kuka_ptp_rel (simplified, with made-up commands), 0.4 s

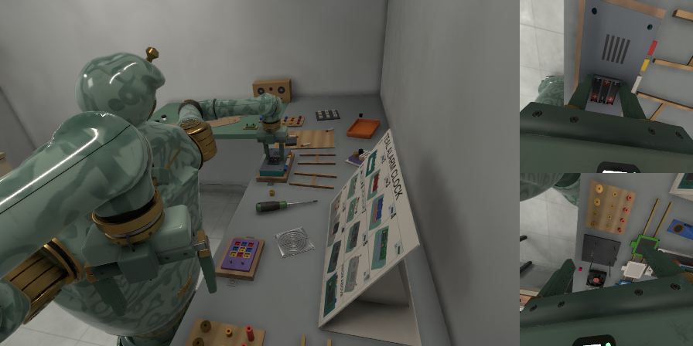R joints 147 49 -91 127 -90 120 -86, 346 -182 1082, -1 0 -100, 82 57 -1, 110. L joints 108 133 -94 121 122 -110 -58, 194 583 860, -1 1 -100, 99 14 0, 45. Torso joints 205. Base. Camera 598 -350 1404, -39 76 -51, 91 39 -12

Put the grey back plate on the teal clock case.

L: GRIP(59.9)
